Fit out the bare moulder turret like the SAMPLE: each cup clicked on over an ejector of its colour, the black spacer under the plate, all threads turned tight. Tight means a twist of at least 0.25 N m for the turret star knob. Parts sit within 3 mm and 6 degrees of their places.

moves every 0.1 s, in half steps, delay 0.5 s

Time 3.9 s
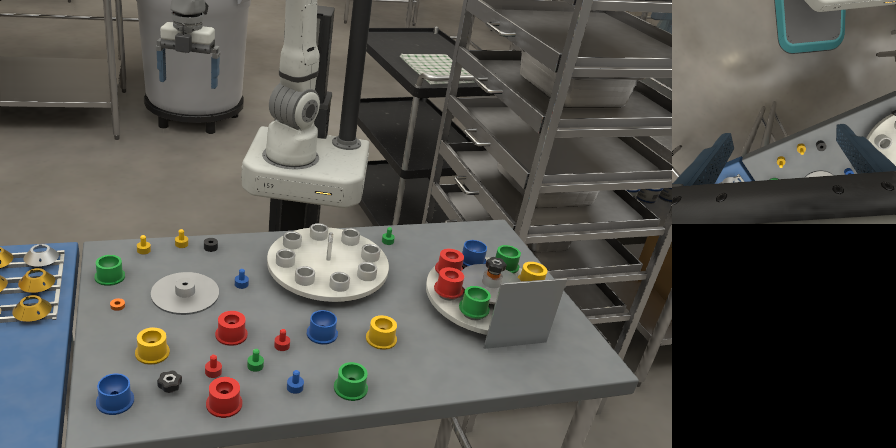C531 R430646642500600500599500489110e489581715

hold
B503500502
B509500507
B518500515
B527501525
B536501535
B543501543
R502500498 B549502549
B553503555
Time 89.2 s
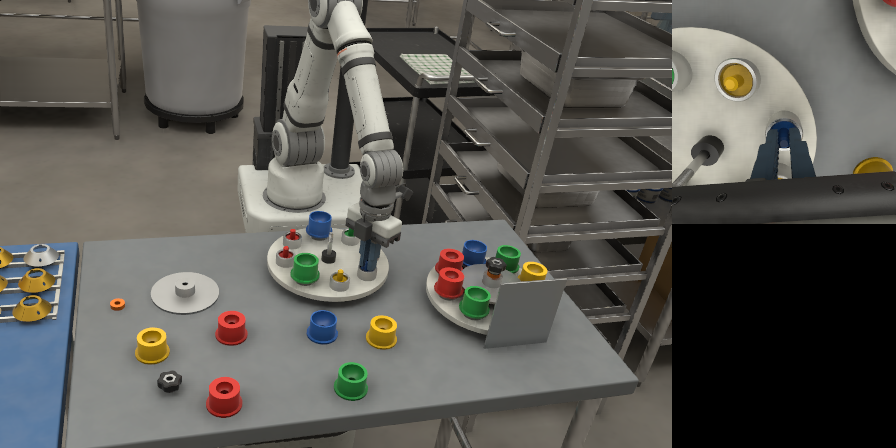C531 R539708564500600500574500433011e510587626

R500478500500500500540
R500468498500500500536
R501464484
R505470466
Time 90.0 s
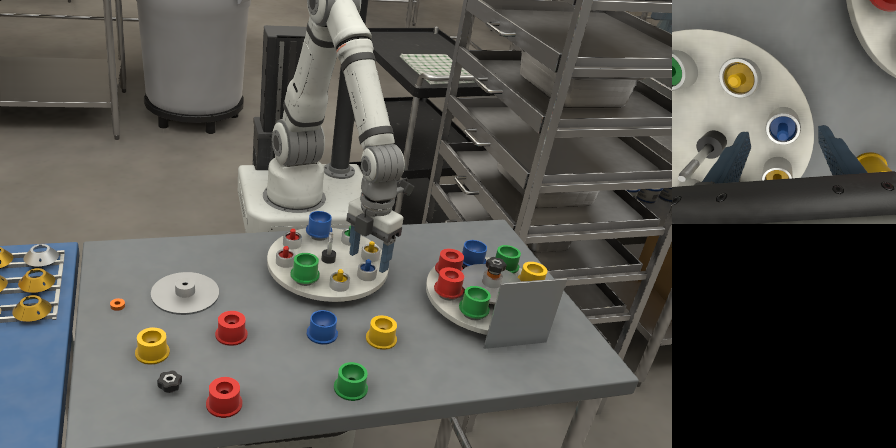C531 R539703563500600500574500433081e508586629

R515520399
R515526403
R514530415
R510530431
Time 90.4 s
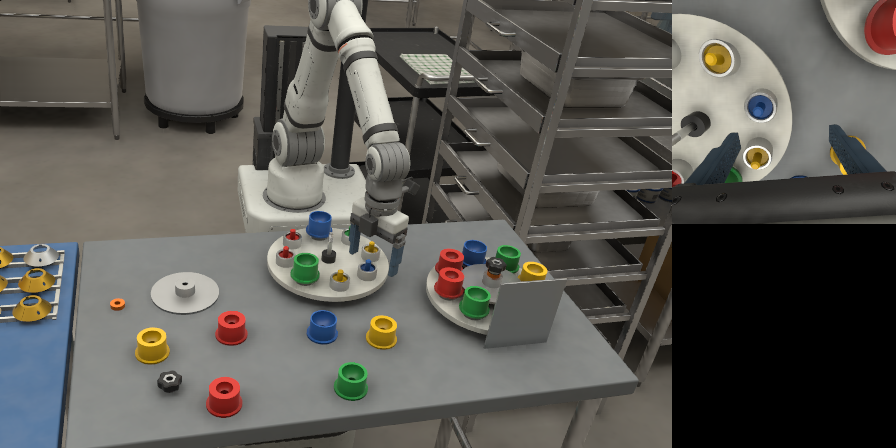C531 R541700550500600500574500433094e511590619

R506526456
R504522476
R503514492
hold
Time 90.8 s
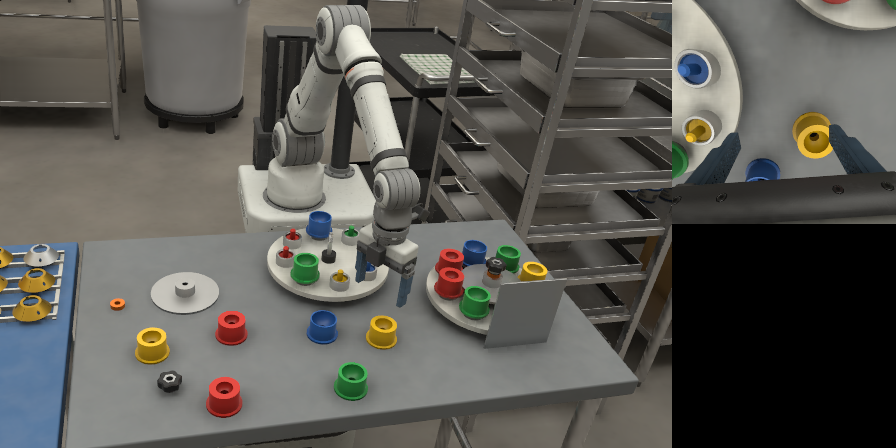C531 R544704532500600501574500433094e515597606

hold
hold
hold
R500516500500500500460
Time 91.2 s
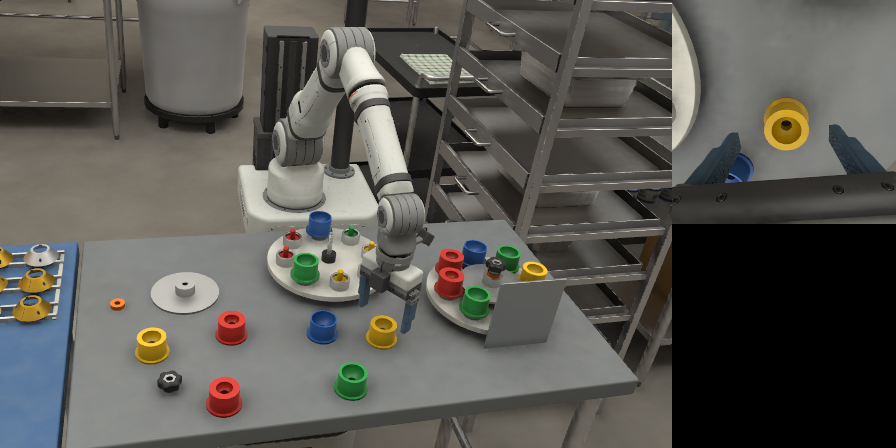C531 R546710522500600500574500433094e517605597

R500534500500500500460
R500542502500500500460
R500534502500500500460
R500518502500500500464
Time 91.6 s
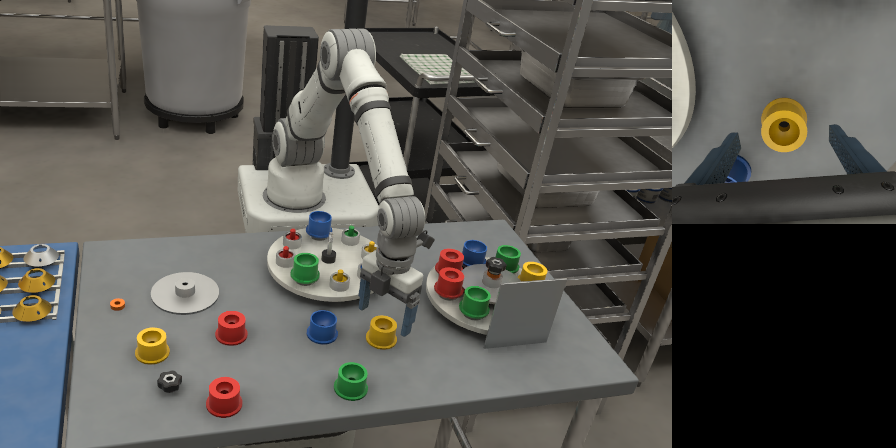C531 R546710522500600500574500433094e517604597

hold
hold
hold
hold
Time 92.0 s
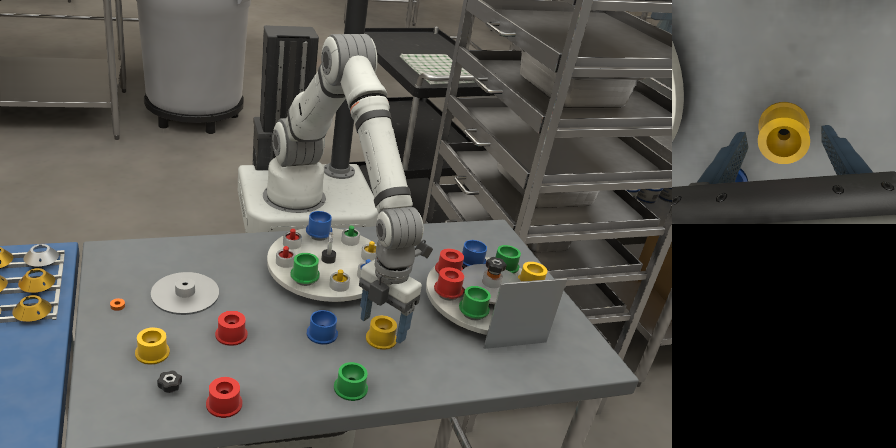C531 R546716522500600500574500433074e518606595

R500496500
R500480502
R499460508500500500490
R497438532
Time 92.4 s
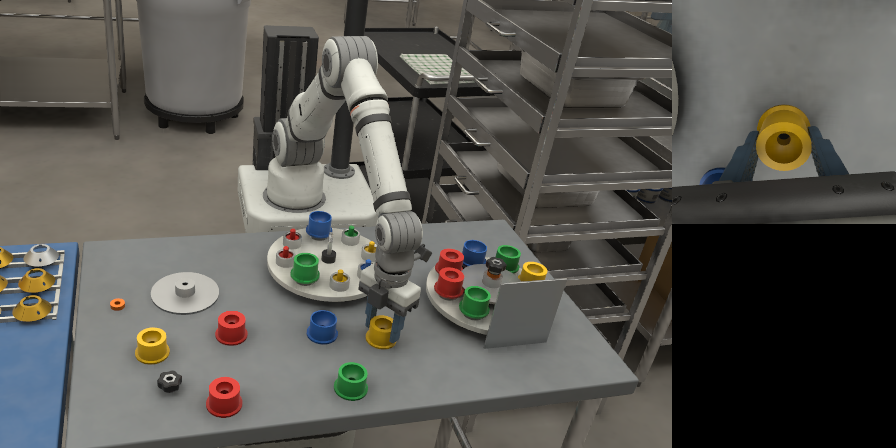C531 R546718522500600500574500433050e519607594

R497426558
R495430582
R493442596
R493458604
R492466608
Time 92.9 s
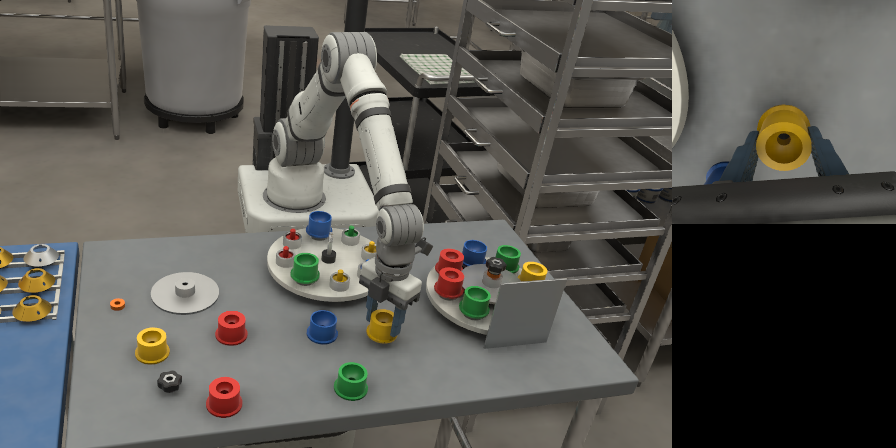C531 R546713523500600500574500433050e518606596

R494476610
R494482612
R494490612
R492496610
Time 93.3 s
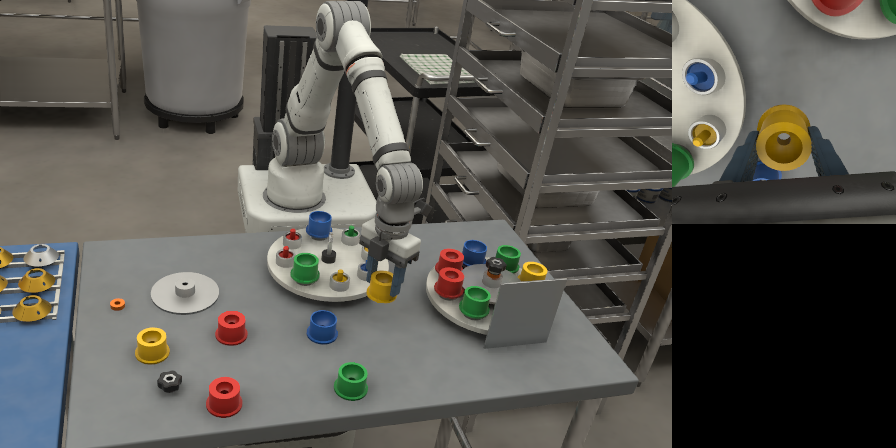C531 R544699542500600500574500433050e513592615

R493504600
R494512584
R497518556
R497518532
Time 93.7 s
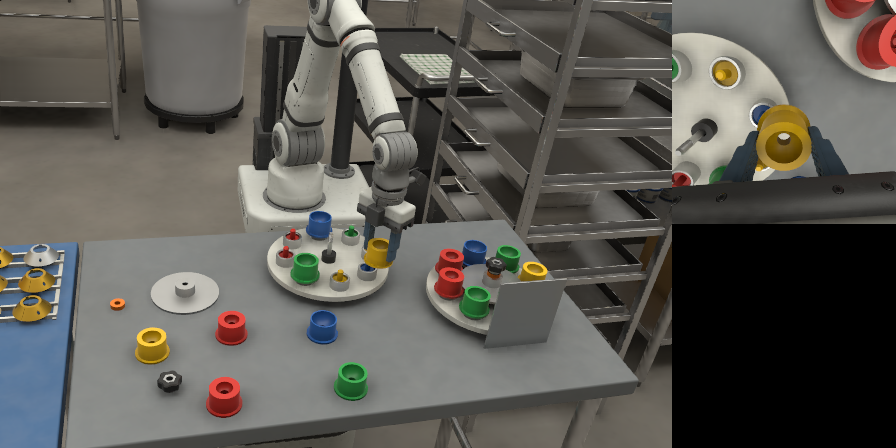C531 R543695564500600499574500433050e508585633

R499512512
hold
hold
hold
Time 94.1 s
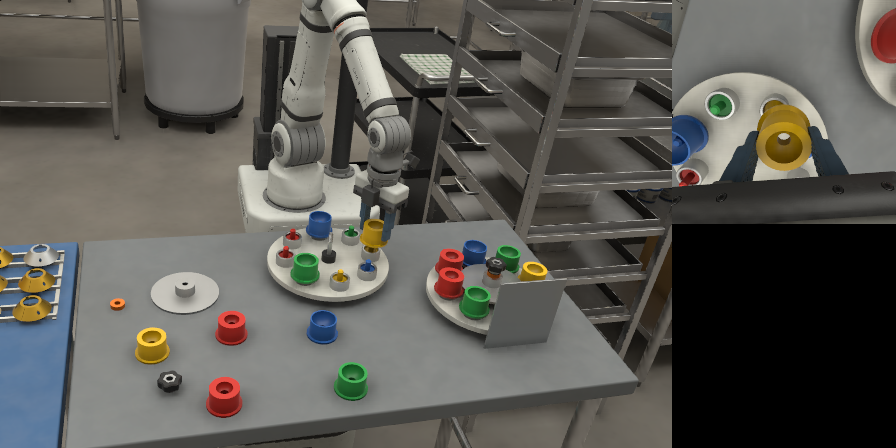C531 R542697581500600500574500433050e503582644

R500506500
R502516500
R502530500
R502540500
R500544500
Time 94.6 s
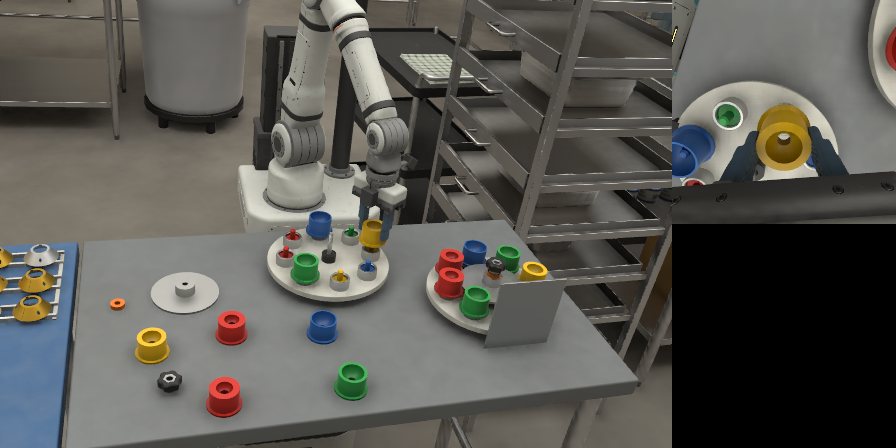C531 R542699582500600500574500433050e503582644

R500536500
R500510500
R500498500
R500496500
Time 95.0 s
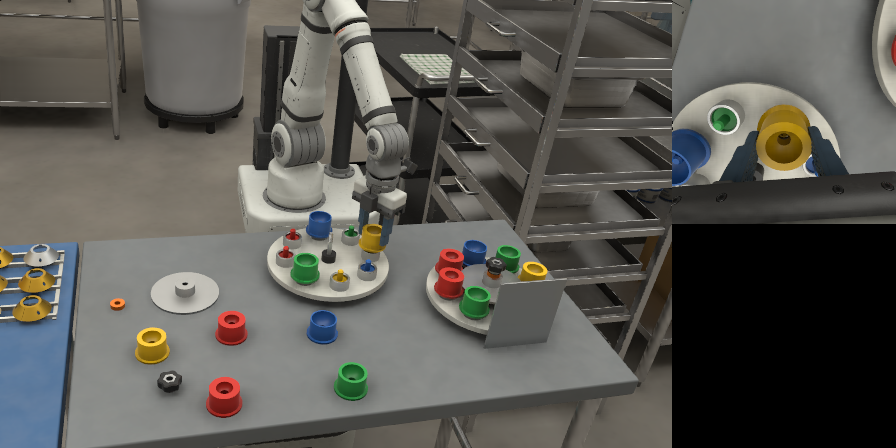C531 R542705582500600500574500433050e505583641

hold
hold
R500496500500500500540
R502498500500500500540
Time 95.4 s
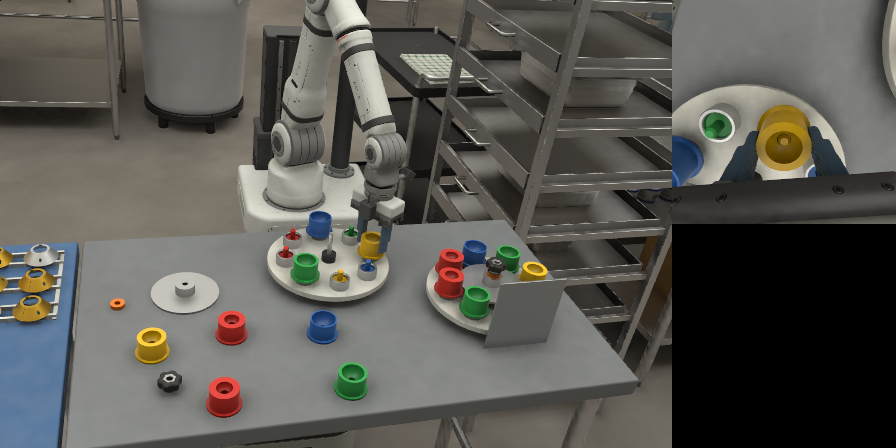C531 R542707582500600500575500433050e507584639

R502498500500500500540
R500498500500500500540
R500500500500500500533
hold
R500500500
hold
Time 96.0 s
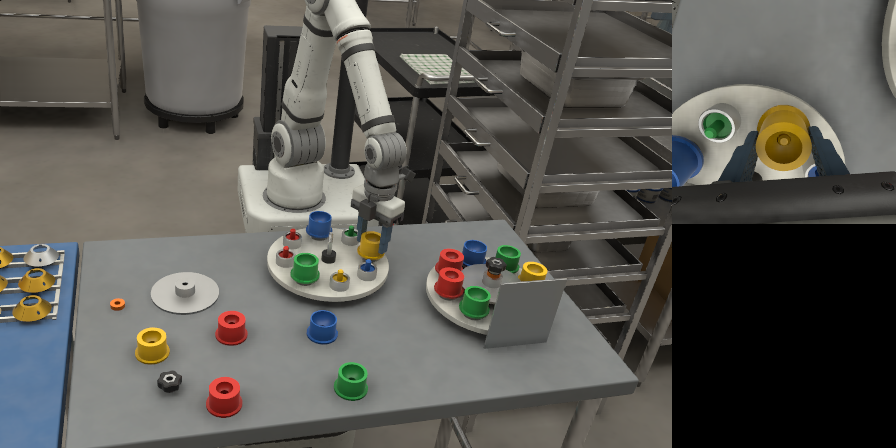C531 R542707582500600500575500433056e506584639

hold
hold
R500490500
R500474500
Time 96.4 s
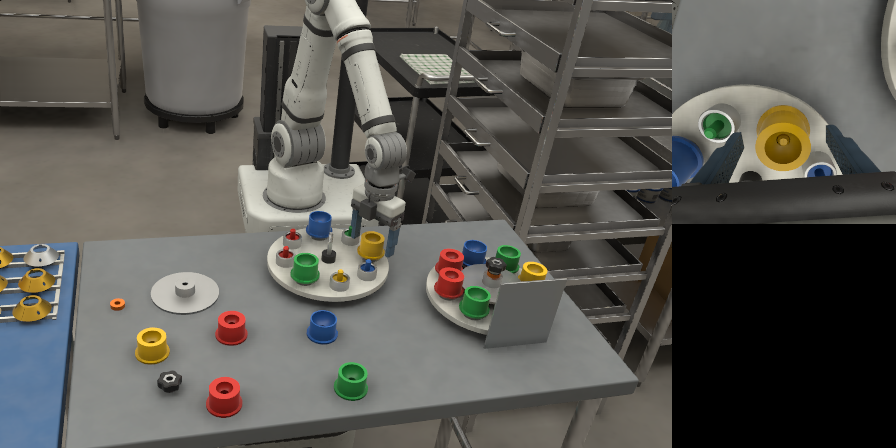C531 R542707582500600500575500433092e506584639

R496460496
R491456483
R482462458
R470472429
R462482408
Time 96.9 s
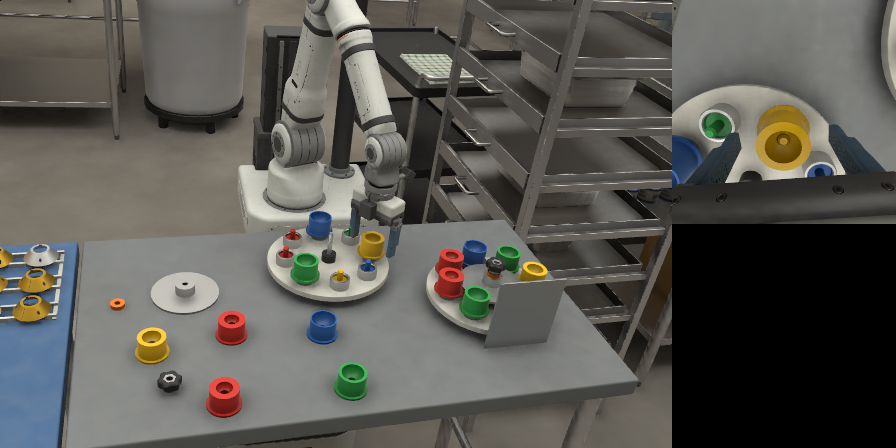C531 R542706582500600500575500433093e506583641

R457490398
R455498396
R455504396
R455510396
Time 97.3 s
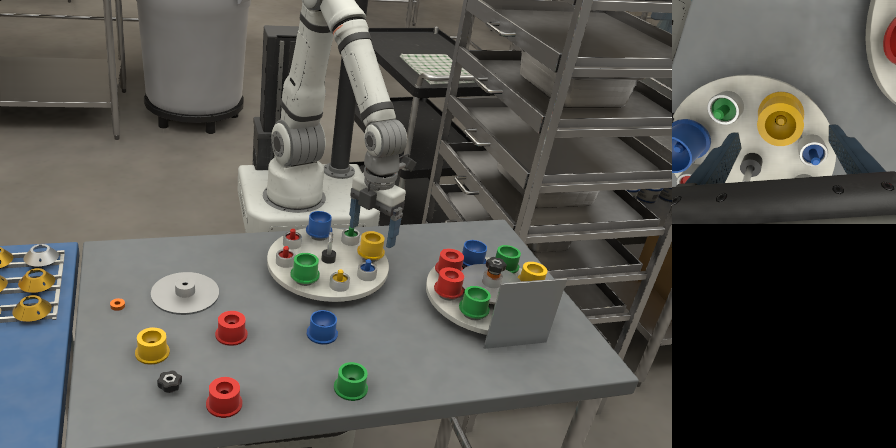C531 R540698579500600500575500433093e504583642

R455514398
R457520398
R459528400
R462538410
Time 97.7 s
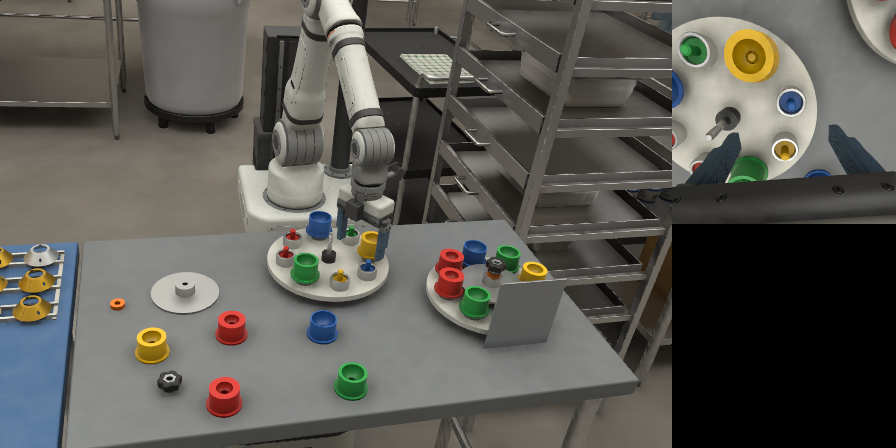C531 R531696557500600501575500433093e505586627

R468546427
R478544450
R489538471
R495524490
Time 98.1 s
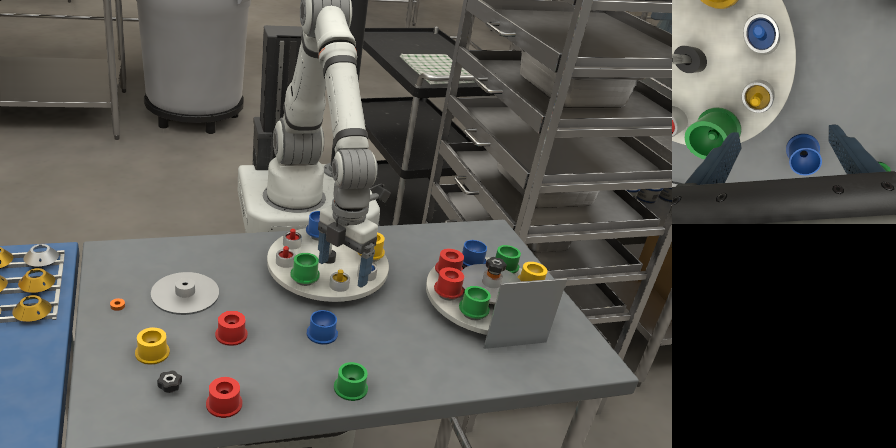C531 R523698539500600501575500433093e505591615

hold
hold
R502500500
hold
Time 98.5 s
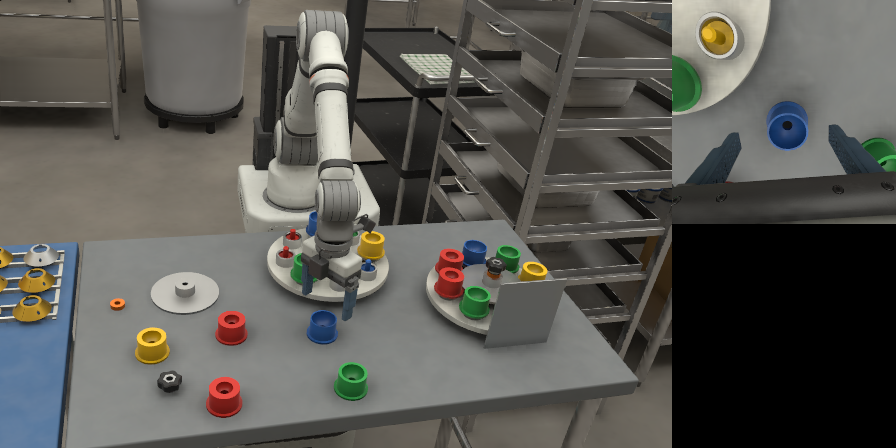C531 R517708523500600501575500433093e504600600

hold
R500498500
R500508500500500500460
R500526500500500500460
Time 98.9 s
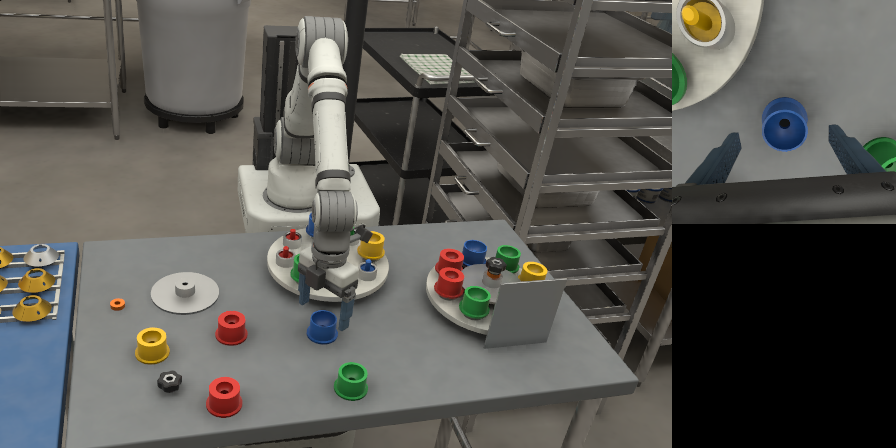C531 R516710522500600500575500433093e504600599

R500538502500500500460
R500538502500500500460
R500526502
hold
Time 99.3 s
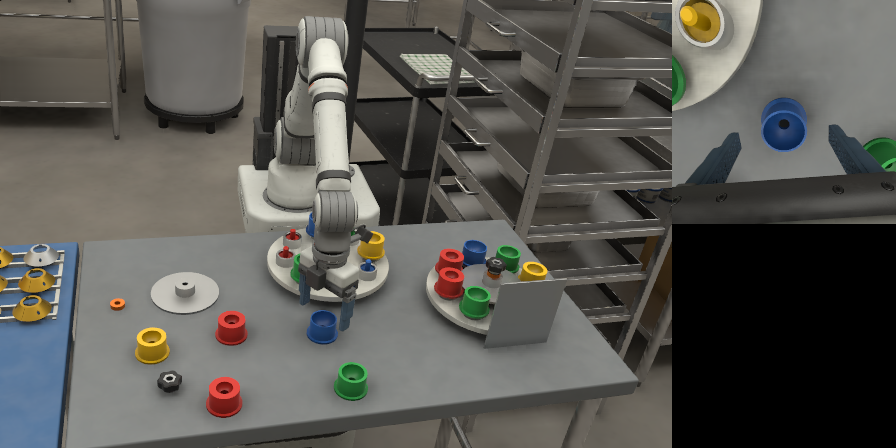C531 R516710522500600500575500433093e504600599

hold
hold
hold
hold
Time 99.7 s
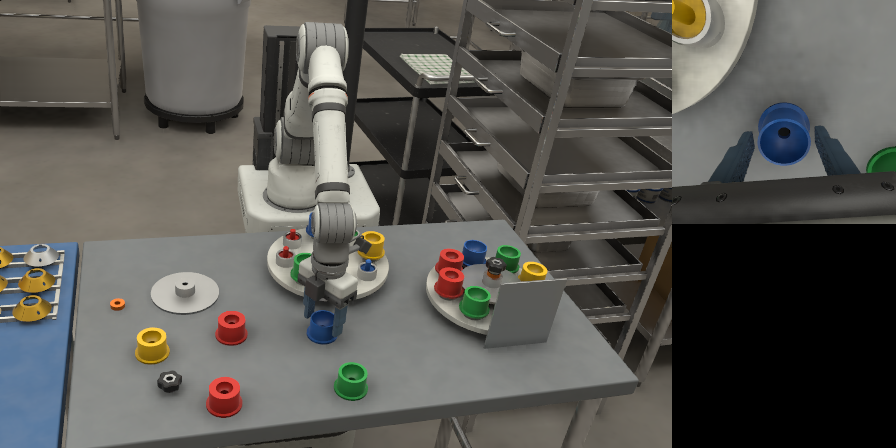C531 R516717522500600500575500433055e505603596

R500490500
R500472502
R507446513
R515424531
R527418553
R538426570
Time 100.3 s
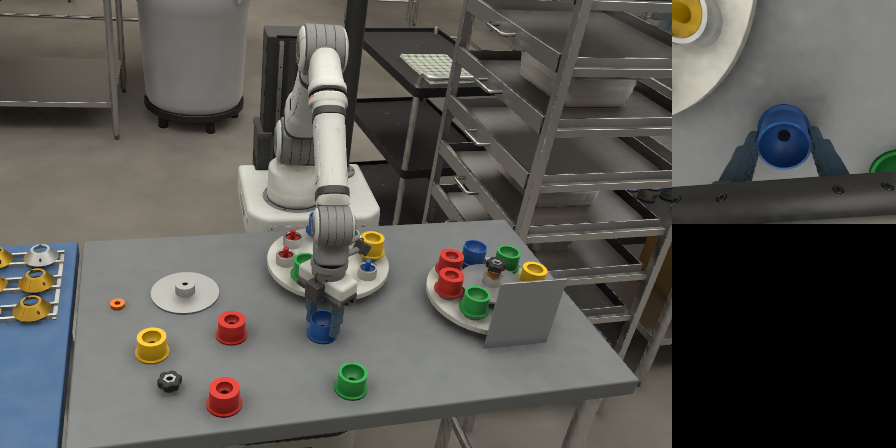C531 R516718522500600500575500433051e505603595

R547444585
R550460593
R552476597
R553488599
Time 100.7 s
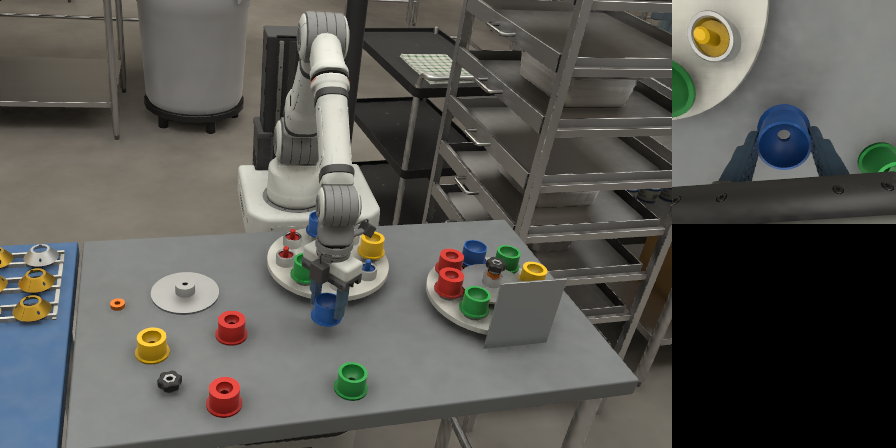C531 R518706526500600500575500433051e505599602

R550500593
R543508582
R533516561
R521520538
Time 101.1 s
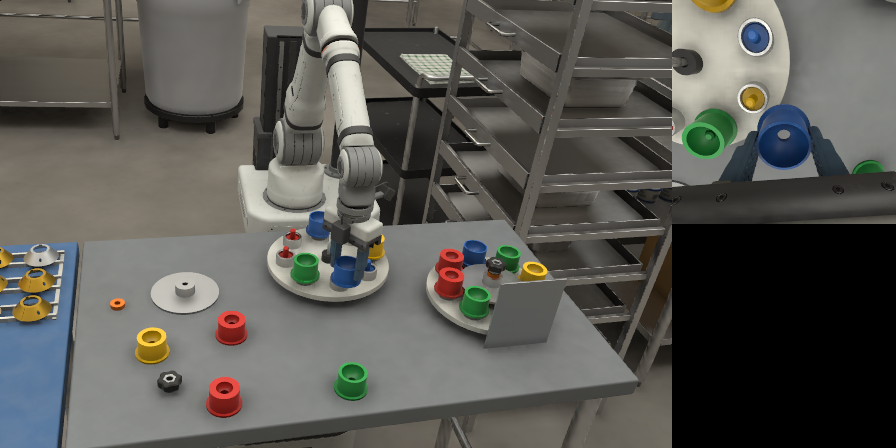C531 R529695545500600500575500433051e506588622

R510518519
hold
hold
hold
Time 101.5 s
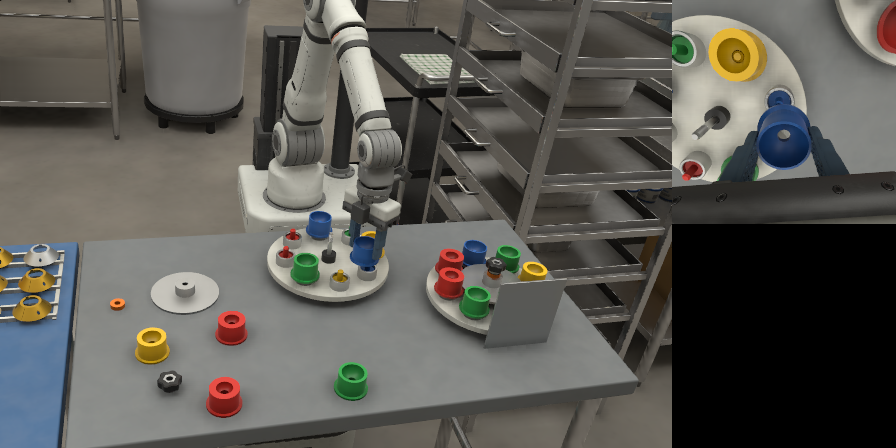C531 R538697562500600500575500433051e506585632

R500506498
R502516496
R502530498
R502540500
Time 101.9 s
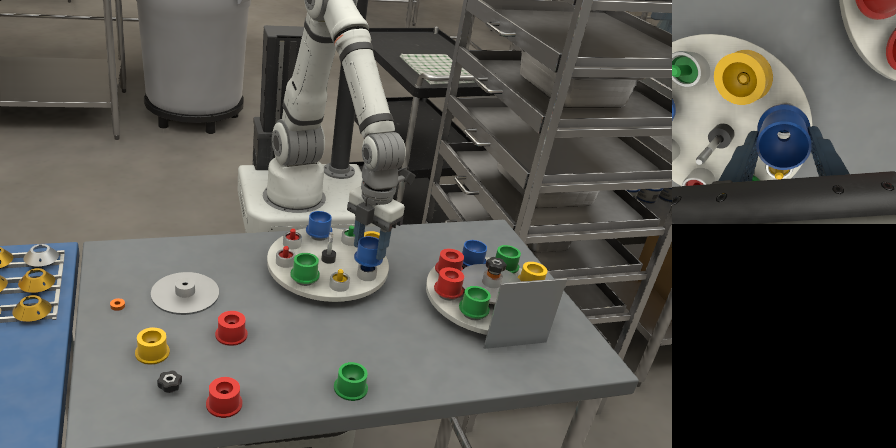C531 R539699564500600500575500433051e507585632

R500544500
R500536500
R500510500
R500498500
R500496500
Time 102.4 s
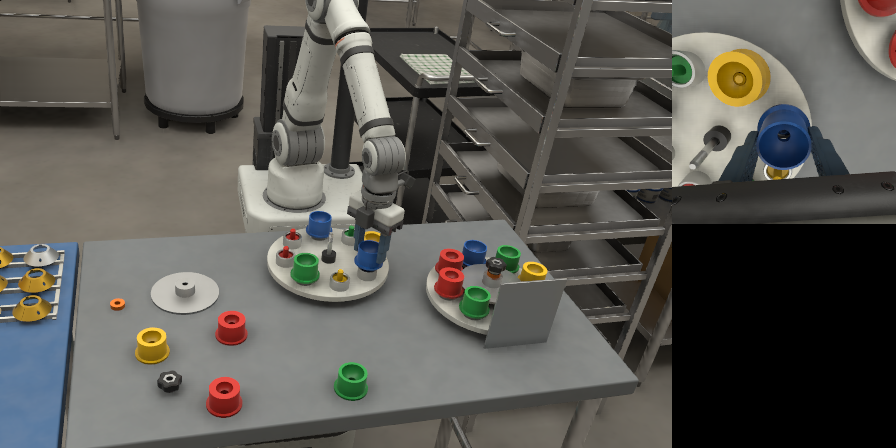C531 R539703564500600500575500433051e509586629

hold
hold
R500498500500500500540
R500498500500500500540
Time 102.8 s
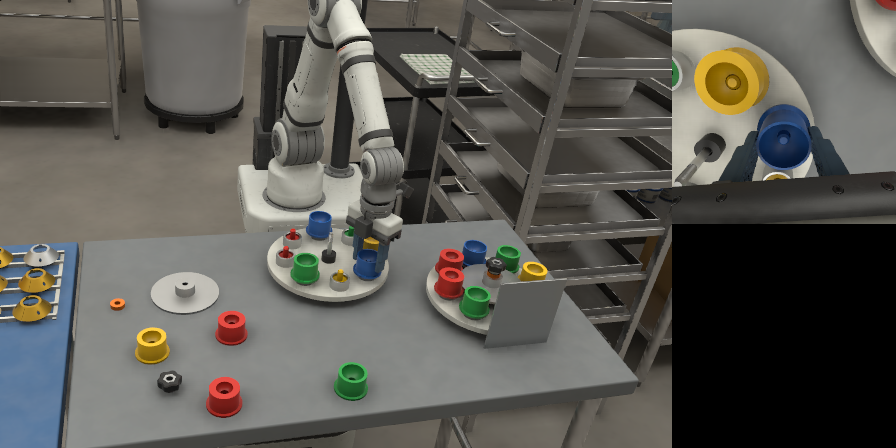C531 R539707564500600500575500433051e509587627

R500498500500500500540
R500500500500500500532
hold
hold
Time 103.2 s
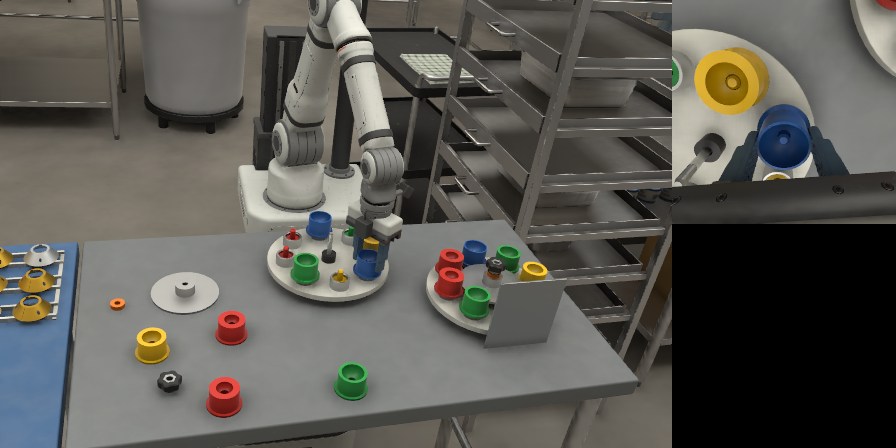C531 R539707564500600500575500433052e509587627

R500500500
hold
R500490500
R500474500
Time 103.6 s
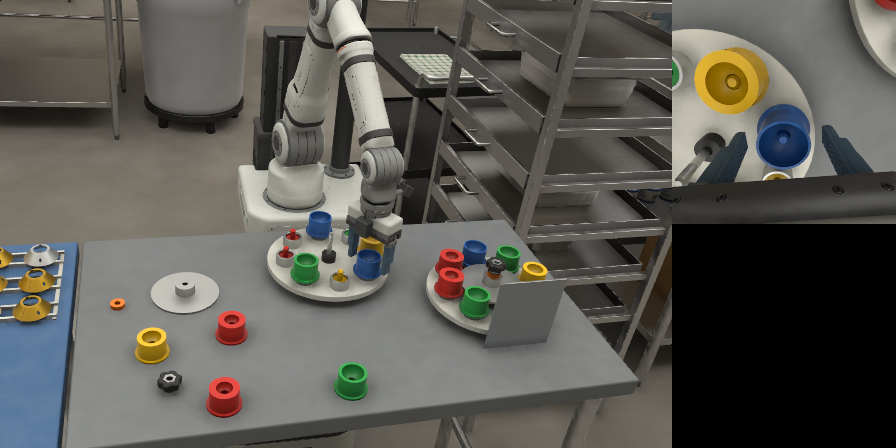C531 R539707564500600500575500433088e509587627

R499460494
R497458484500498500500
R494464457500494500500
R490476427500488500500
R487488400500484500500
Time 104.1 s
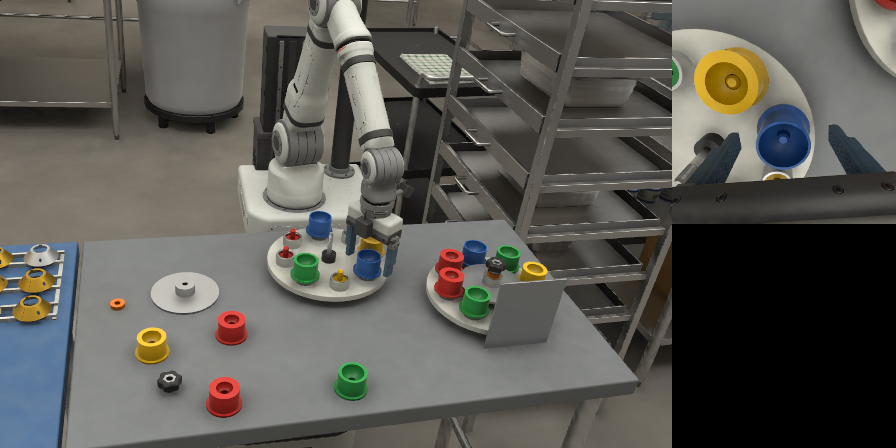C531 R539706564500600500575500433093e509587628

R488498390500484500500
R486504390500484500500
R486506390498482500500
R486510390498482500500
